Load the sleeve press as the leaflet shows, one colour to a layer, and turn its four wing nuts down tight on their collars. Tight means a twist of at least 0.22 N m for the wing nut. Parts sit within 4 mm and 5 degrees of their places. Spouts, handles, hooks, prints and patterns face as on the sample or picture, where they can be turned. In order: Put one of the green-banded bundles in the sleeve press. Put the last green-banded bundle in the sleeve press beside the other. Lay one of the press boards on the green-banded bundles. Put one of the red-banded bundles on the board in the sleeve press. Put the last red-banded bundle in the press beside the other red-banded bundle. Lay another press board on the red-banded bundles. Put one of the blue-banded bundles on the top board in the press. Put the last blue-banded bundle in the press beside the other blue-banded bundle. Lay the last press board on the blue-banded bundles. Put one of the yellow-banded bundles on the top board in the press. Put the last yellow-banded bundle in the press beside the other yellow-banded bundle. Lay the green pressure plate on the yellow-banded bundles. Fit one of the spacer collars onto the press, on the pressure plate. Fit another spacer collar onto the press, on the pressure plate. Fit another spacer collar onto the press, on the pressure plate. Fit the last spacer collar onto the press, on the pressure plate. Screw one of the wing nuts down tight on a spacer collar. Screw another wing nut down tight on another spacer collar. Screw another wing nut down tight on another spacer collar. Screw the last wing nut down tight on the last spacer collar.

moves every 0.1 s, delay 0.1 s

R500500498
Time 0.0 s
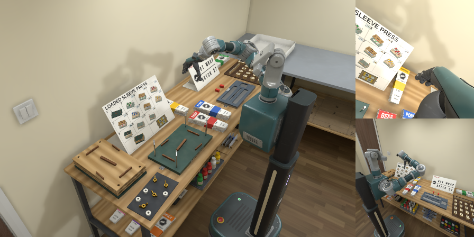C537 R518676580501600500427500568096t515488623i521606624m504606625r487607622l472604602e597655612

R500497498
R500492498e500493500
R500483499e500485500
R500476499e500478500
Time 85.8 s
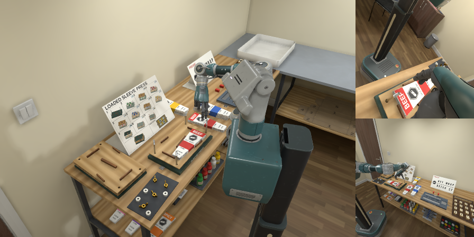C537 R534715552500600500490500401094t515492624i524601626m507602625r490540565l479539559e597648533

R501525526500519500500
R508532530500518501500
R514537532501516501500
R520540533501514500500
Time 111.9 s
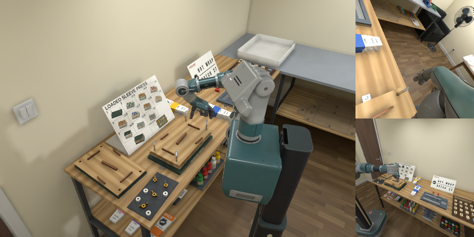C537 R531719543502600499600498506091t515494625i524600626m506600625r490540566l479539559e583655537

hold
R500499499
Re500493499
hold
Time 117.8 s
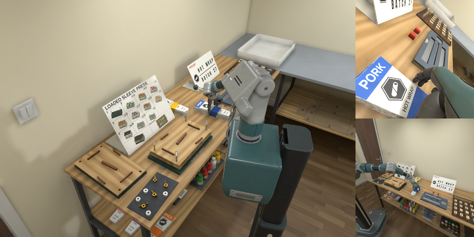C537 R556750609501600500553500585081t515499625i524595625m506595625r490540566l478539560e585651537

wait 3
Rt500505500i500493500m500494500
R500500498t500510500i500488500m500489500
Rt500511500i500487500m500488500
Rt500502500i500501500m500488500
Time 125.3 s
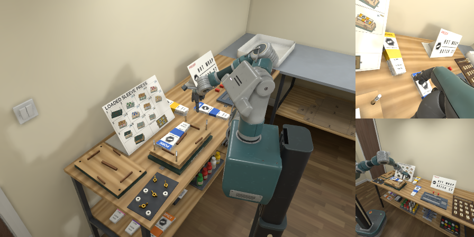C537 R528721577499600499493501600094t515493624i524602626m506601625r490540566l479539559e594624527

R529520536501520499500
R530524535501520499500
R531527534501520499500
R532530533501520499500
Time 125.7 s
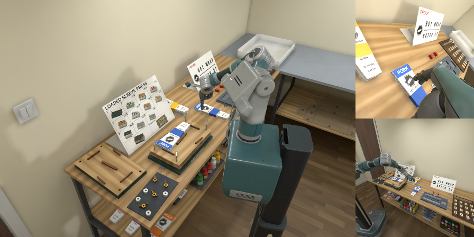C537 R540729592500600500521500598094t515493624i524602626m506601625r490540566l479539559e590632531

R531531532501519499500
R529530529501518499500
R526526525501516499500
R517522516500511500500
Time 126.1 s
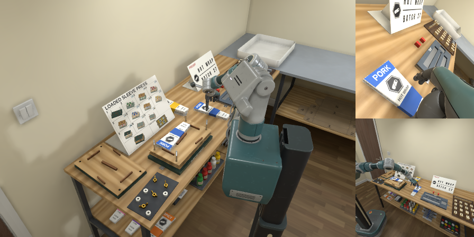C537 R552742606501600500546500589094t515493624i524602626m506601625r490540566l479539559e586644535

R508517507500505500500
R502509501
R501502499
R500499499501500500500
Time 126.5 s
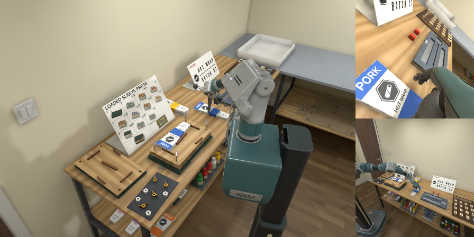C537 R556748609501600500552500585094t515493624i524602626m506601625r490540566l479539559e585649536

hold
hold
R497506499500502500500t500502500i500498500m500497500
R495512499500503500500t500504500i500496500m500495500
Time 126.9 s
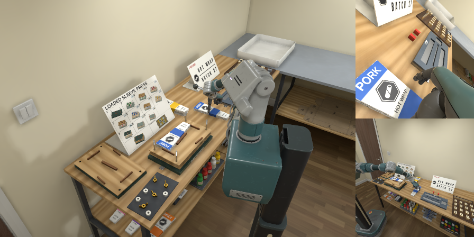C537 R556748609501600500553499585094t515493624i524601626m506601625r490540566l479539559e584650537

R496515499500503500500t500504500i500496500m500495500
R499512500t500504500i500496500m500496500
R500507499i500499500m500498500
Rt500510501i500496501m500495500r500500498l500501499
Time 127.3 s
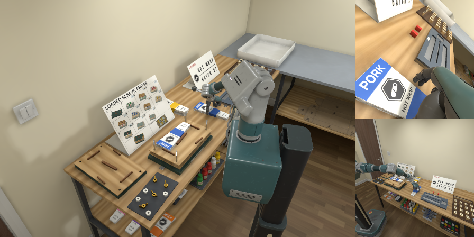C537 R554754610501600500555499583082t515498625i524596626m506595625r490540566l479539559e583655537

R500499498t500501500i500501500m500499500r501500500l500501500
Rt500507500i500496500m500496500r500500499l500500499
Rt500498499i500501499r500500501l500500501
R501500499t500504499i500496499m500492500
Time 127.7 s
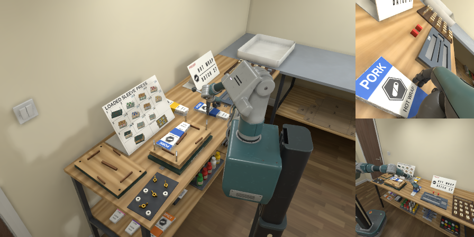C537 R554754609501600500555499583073t515504625i524593626m506592625r490540565l479539559e583655537

Rt500508500i500491500m500488500
Rt500511500i500488500m500492500
R500500498t500501500i500499500m500500499
Rt500510500i500499500m500497499r500500499l500500499
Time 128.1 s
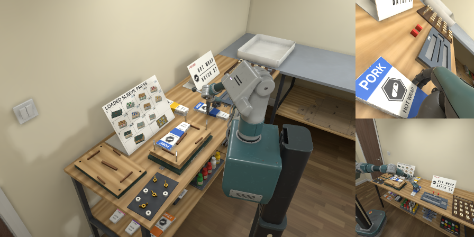C537 R554754610501600500555499583069t515504624i524589625m506587625r490540566l478539560e583655537

Rt501520499i499494500m500492499r500500497l501500497
Rt502526498i499489500m500488499
R500498499r500500497l501501497
R500490499500502500500i499488500m500486498r500500497
R500480499500504500500r500500497l500500498
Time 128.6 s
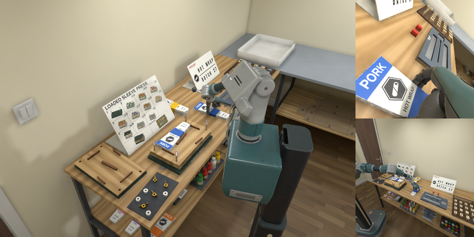C537 R554754609501600500555499583066t515507624i524589625m507587625r490540562l479540556e583655537

R501464499500507500500r500500497l500500498
R501453498500509500500
R500445494500511500500t501525497r500501497l500501498
R498444489500512500500
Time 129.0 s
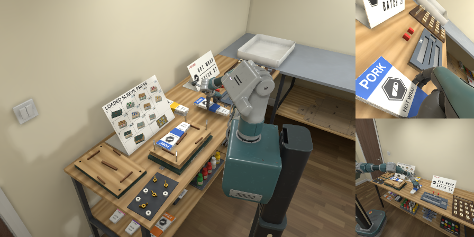C537 R554739609501600500564499577066t515507625i524588625m507587625r490540559l479540554e586646536

R496447480500514500500e509480494
R493454470500515500500m499487498r499501499l500501498e510483493
R490465458500516500500e508486494
R487476450500515500500e505490496
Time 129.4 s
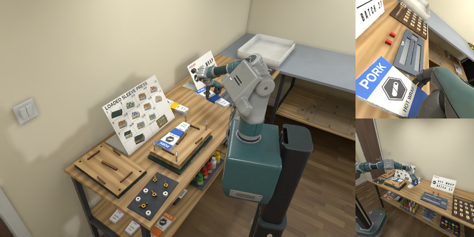C537 R552719600501600500578499563066t515507624i523588625m506587625r490541557l478542552e590637533

R481486447500515500500r500501499
R477492447499514500500
R472496448499514500500
R469498449499514500500
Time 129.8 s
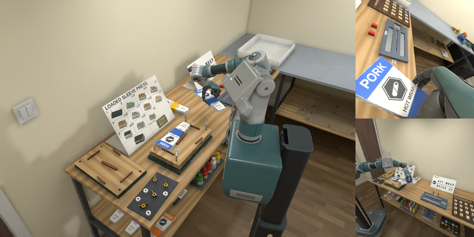C537 R544714579501600500589499545066t515507624i523588625m506587625r490542556l478542551e590637533

R467500450499514500500
R468501454499513500500
R475502465500509500500t500524498i500488500r500501500
R484502478500506501500
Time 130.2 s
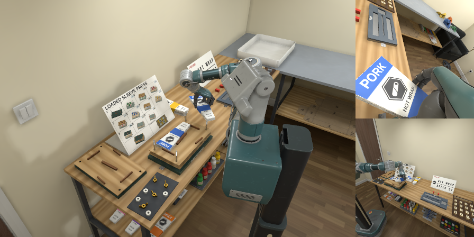C537 R532714560501600500596499528066t515507624i523588625m506587625r490542556l478542551e583650537

R490501486500504501500
R492500487499504500500
R492500487499503500500
R492500486500504500500e487491502
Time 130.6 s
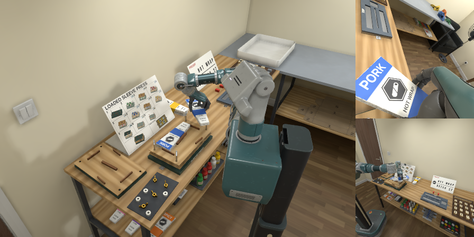C537 R527714555501600500597499523066t515507624i524588626m506587625r490543556l478542551e580653538

R491500486500504500500e489486501
R487499482500505500500e479476501
R477500471500508500500e463457498
R470500460500512501500e448443492
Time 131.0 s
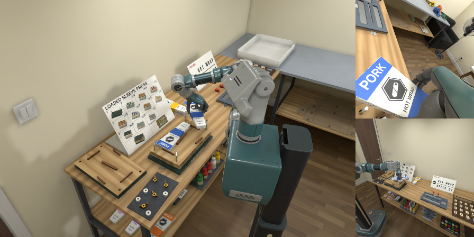C537 R522714548501600500599499517066t514507624i524588626m506587625r490543556l478542551e571642538

R467502452500515501500e446455489
R471501452499518500500
R480501457499519500500
R491500465499520501500
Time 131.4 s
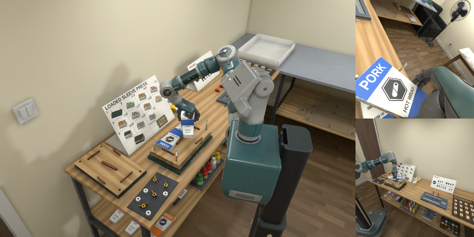C537 R509716529502600500600498495066t514507624i524588626m506587625r490543556l478542551e552629533

R505501476500520501500
R515505486500520501500
R517514492499520501500
R512523495499519500500
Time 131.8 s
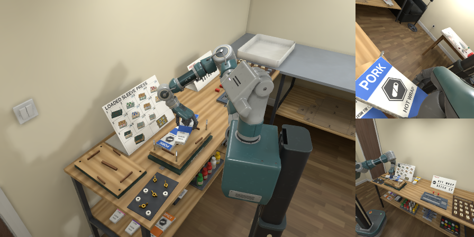C537 R511718521500600500595500468066t514507624i524588626m506587625r490543556l478542551e557631535

R506529497500517500500
R502530498500514500500
R501523498500510500500
R502514499500506500500
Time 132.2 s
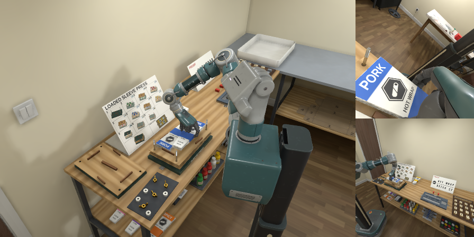C537 R513730520501600500585499447066t514507624i524588626m506587625r490543556l478542551e555636536

R501505499
R501501499
hold
Rt502525497m500487498
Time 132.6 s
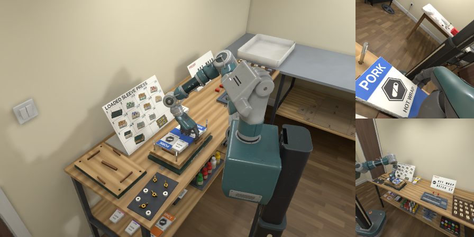C537 R514732520501600500583499444066t514507624i524588626m506587625r490543556l478542551e555637536

R501500499
R501504498
R502508498
R502509498501501501500
R501507499
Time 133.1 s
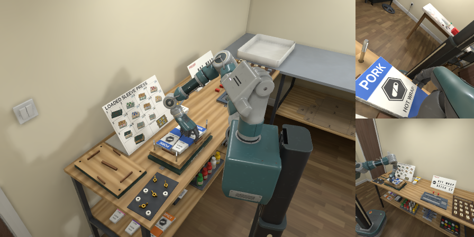C537 R514735520500600500583500444066t515507624i524588626m506587625r490543556l478542551e554637536

R501506498500500500500
R500505499
hold
hold
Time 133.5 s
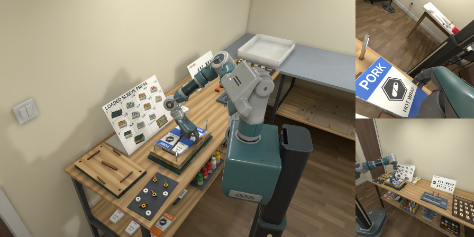C537 R514738520500600500583500444066t515507624i524588626m506587625r490543556l478542551e552638536

hold
hold
R501499498t502522498i499489500m500488498
R501500498t501510500i499495500m500495500
Rt499500500i500501500m500501500
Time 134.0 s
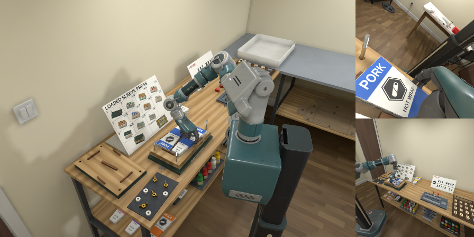C537 R514738520500600500583500444066t515506624i524588626m507587625r490543556l478542551e553638536

R501499499t499499500
R501494499t500499500i500502500m500502500
R501489499t500498500i500502500m500502500
R502487498t500496500i500504500m500504500r500499502l500499501e509500501
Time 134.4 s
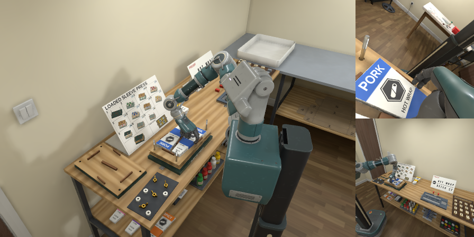C537 R514736520500600500583500444071t515504624i524591626m507589626r490543556l478542551e554637536

R502489498i500502500r500497503l500498504e508501501
R501493499t500498500r500497504l501497504
Rr500499506l501499505
Rr500500505
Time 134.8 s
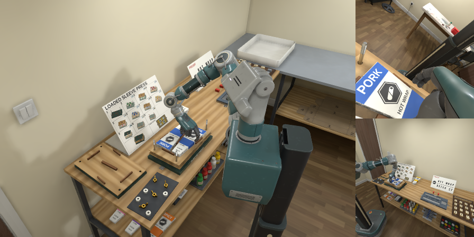C537 R514733520500600500583500444077t515501624i524593626m507592625r490540561l479539555e556637536

Rl500500503
R500499498t500503500i500498500m500497500r500500503l500500503
R497494498500503500500t500508500i500492500m500492500
R493489499500507500500t500512500i500489500m500488500
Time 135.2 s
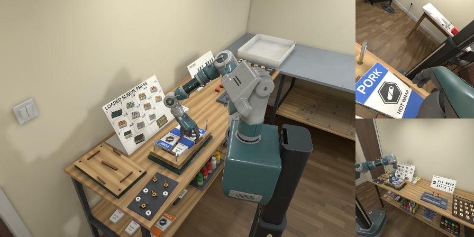C537 R514732520500600500582500443070t515504624i524589626m507589626r490540566l478539559e556637536

R488484499500511500500t500512500i500489500m500488500
R484483499500514500500t500511500i500489500m500488500
R481481498500517500500t500510500i500490500m500495500
R479481498501519500500t500502500i500494500m500495500
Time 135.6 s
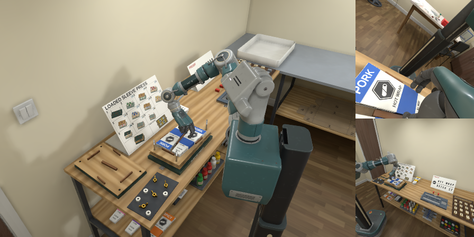C537 R507725519500600500570500429041t515518624i524575626m507574626r490540566l478539560e555635536

R479481498500519500500t500503500i500497500
R479482498500518500500t500501500i500498500
R478485498500518501500t501509499i499494499m500496499r500500498l501500498
R477487498500519501500t500501500i500499500m500499500r499500500l501500500
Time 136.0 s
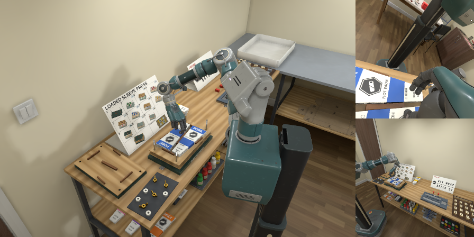C537 R498718519500600500549500413033t515522624i524570625m506571625r490540566l479539559e554633535

R477490498500519500500t500500501i500501500r500500501
R476492498500519500500t500498500r500500501l500500501
R475495497500518500500m500501500
R475497497500519500500e491502499
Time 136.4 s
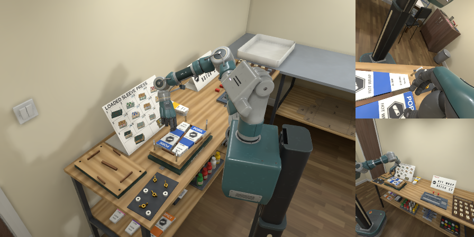C537 R488715518500600500524500403033t515523624i524571625m507571625r490540566l479539560e550631534

R474501497500519500500e489503499
R473505497500519501500e487504499
R472510497501518501500e483504498
R470514496501518501500
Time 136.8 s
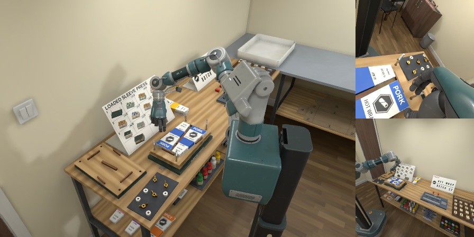C537 R476717517501600500497500400034t515523624i524571625m507571625r490540566l479539560e545632533

R469519496500519501500
R468522496500519501500
R467526496500519500500
R467529495500518500500
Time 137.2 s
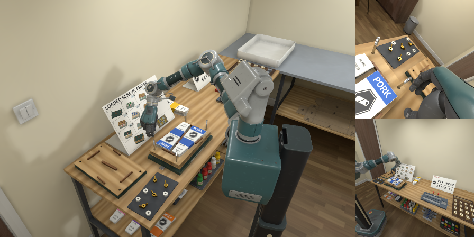C537 R463727516501600500471500404034t515522624i524571625m507571625r490540566l479539560e535635531

R469529495500516501500e470513491
R474527495500514501500e462501482
R482520496500510501500e461493477
R488512498501507501500e468492478
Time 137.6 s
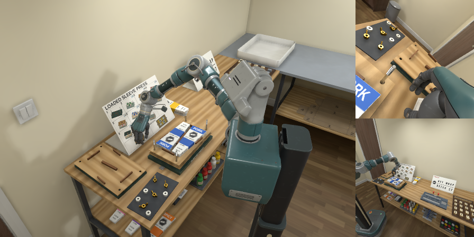C537 R452738514501600499453500412034t515522624i524571625m507571625r490540566l479539560e520636524

R495505500e483496487
R499500500
hold
hold
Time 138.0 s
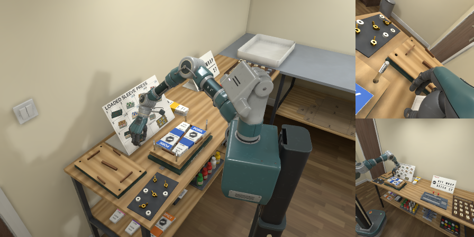C537 R450739514500600500450500413034t515522624i524571625m507571625r490540566l479539560e516635521

hold
hold
R501500498
R502500498
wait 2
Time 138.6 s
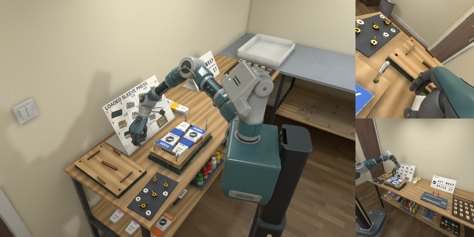C537 R450739514500600500450500413034t515522624i524571625m507571625r490540566l479539560e516635521

hold
B501503500
B504512500
B510527500
B515541499
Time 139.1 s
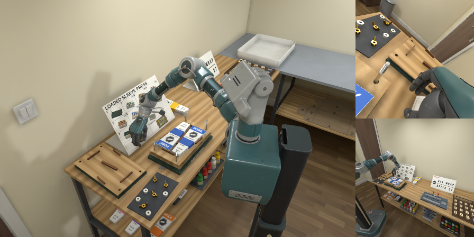C537 R449739513500600499450499413034t515522624i524571625m507571625r490540566l479539560e514635517

B519552499
B521558499
B521560499
B520557499
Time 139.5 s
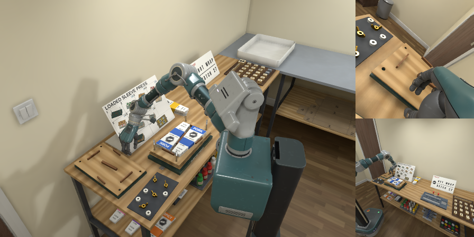C537 R436739493500600500450500413034t515522624i524571625m507571625r490540566l479539560e501635497

B518550499
B515540499
B510527499
B504512500
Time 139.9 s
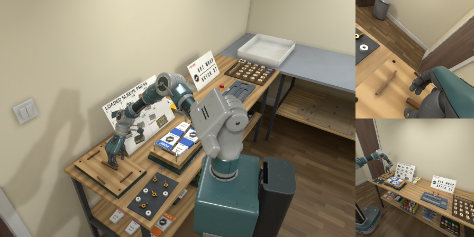C537 R425739476500600500450500414034t515522624i524571625m507571625r490540566l479539560e491635482

hold
hold
hold
hold
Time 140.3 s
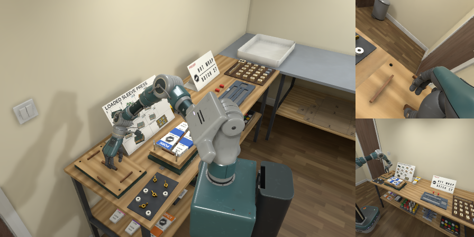C537 R425739476500600499450500414034t515522624i524571625m507571625r490540566l479539560e491635482

hold
hold
hold
hold
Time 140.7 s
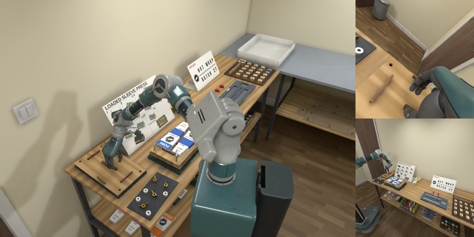C537 R424739475500600500450500414034t515522624i524571625m507571625r490540566l479539560e491635481

R501499499
hold
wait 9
R502499500 B500500502
R504499502500501500500 B500500504
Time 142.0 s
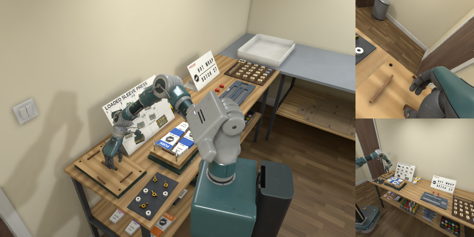C537 R424739475500600500450500414034t515522624i524571625m507571625r490540566l479539560e491635481

R505499504 B499500506
R506499506500502500500 B499500508
R508499508500502500500 B499500510
R510499509500503500500 B499501512
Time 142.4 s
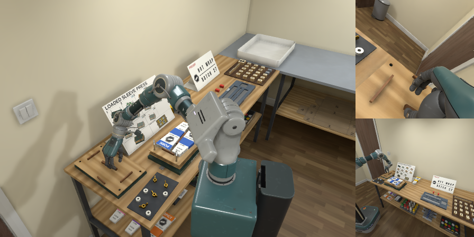C537 R425739475500600499450500414034t515522624i524571625m507571625r490540566l479539560e491634481

R510500511500503500500 B499501514
R512500513501503500500 B499501516
R513499514501503500500 B498501518
R514499515500504500500 B498501520
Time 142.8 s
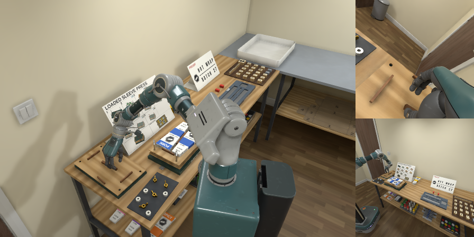C537 R425739475500600500450500414034t515522624i524571625m507571625r490540566l479539560e490634481

R515499516500504500500 B498501521
R517500518500504500500 B498501522
R516500519500504500500 B498501522
R517499519500505500500 B498501524
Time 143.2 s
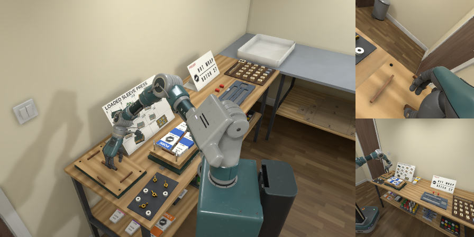C537 R425739475500600500450500413034t515522624i524571625m507571625r490540566l479539560e490634481

R518499520500505500500 B498501525
R518499520500505500500 B498501525
R519500520500505500500 B498501525
R519499520500505500500 B498501525
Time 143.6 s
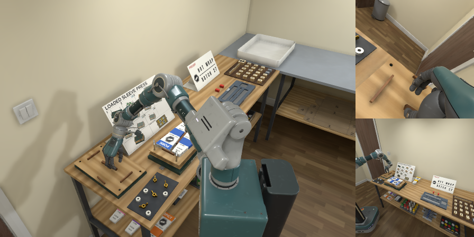C537 R425739475500600499450499414034t515522624i524571625m507571625r490540566l479539560e490634481

R519499521501505500500 B498501526
R518499521501505500500 B498501526
R518499520500505500500 B498501525
R518500519500505500500 B498501524
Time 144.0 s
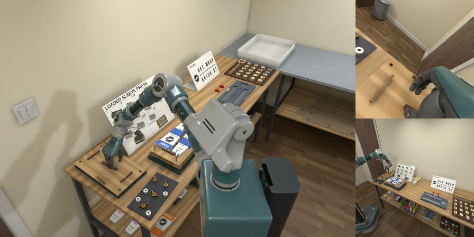C537 R424739475500600500450500414034t515522624i524571625m507571625r490540566l479539560e489634481

R517500519500505500500 B498501523
R516499518500504500500 B498501522
R515499517500504499500 B498501521
R515499515500504499500 B498501520
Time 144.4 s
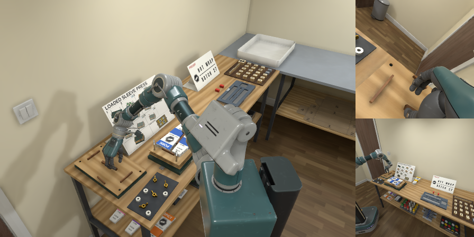C537 R424739475500600499450499414034t515522624i524571625m507571625r490540566l479539560e489634480

R514499514501504500500 B498501519
R513499513501503500500 B499501517
R511499512500503500500 B499501515
R509500510 B499501513
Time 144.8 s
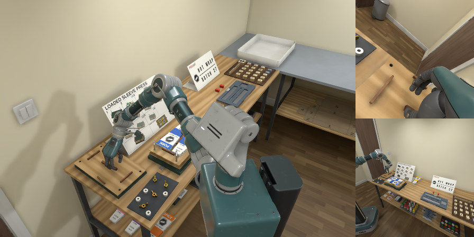C537 R425739475500600500450500414034t515522624i524571625m507571625r490540566l479539560e489634479

R508499508500502500500 B499501511
R508499506 B499500509
R506499504500502500500 B499500506
R505500503 B499500504
